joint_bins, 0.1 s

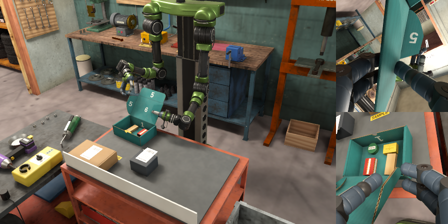R joints 17 -10 130 73 -92 79, 487 -158 1054, 63 38 -68, 14 -92 -38, 23, tips 0 -21 145, 12 19 146, -12 19 147. L joints 13 2 80 108 -83 133, 476 76 968, -15 -98 -14, 76 -20 62, 3, tips 0 10 143, 12 -10 145, -12 -11 146. Torso joints 674. Base. Camera 1722 1177 1968, -67 -53 -52, -60 80 -4

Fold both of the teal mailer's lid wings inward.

130 132 124 126 116 104 54 128 127 128 128 129 128 128 128 128 128 129 128 125 130 136 0 128 128 128 128 128 128 128 128 128 128 128 128 128
